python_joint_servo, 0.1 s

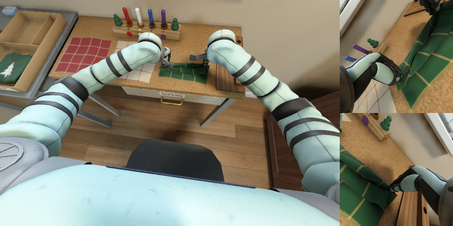R joints 57 31 -43 100 56 -108 95, 580 -92 800, 0 0 -100, 100 -7 0, 0, tips 12 35 106, 17 44 106, 2 42 106. L joints 56 37 -46 101 56 -90 75, 570 90 779, 1 0 -100, -97 23 -1, 0, tips 14 -34 102, 17 -45 103, 4 -36 104. Torso joints 173. Base. Head 7 59. Camera 167 9 1259, 31 6 -95, 12 -99 -3
right.servo_j([1.002, 0.542, -0.743, 1.737, 0.973, -1.887, 1.654])
right.gripper.move(0.000)
right.move_thumb(0.012, 0.035, 0.106)
right.move_index(0.017, 0.044, 0.106)
right.move_middle(0.002, 0.042, 0.106)
left.servo_j([0.982, 0.647, -0.811, 1.764, 0.975, -1.572, 1.310])
left.gripper.move(0.000)
left.move_thumb(0.014, -0.034, 0.102)
left.move_index(0.017, -0.045, 0.103)
left.move_middle(0.004, -0.036, 0.104)
torso.move(0.173)
base.move(0.000, 0.000, 0.000)
head.move(0.127, 1.033)

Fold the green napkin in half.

right.servo_j([1.003, 0.541, -0.742, 1.736, 0.973, -1.887, 1.653])
right.move_thumb(0.014, 0.050, 0.101)
right.move_index(0.016, 0.033, 0.102)
right.move_middle(0.003, 0.037, 0.104)
left.servo_j([0.979, 0.647, -0.813, 1.764, 0.972, -1.568, 1.309])
left.move_thumb(0.015, -0.053, 0.093)
left.move_index(0.017, -0.034, 0.098)
left.move_middle(0.004, -0.030, 0.100)
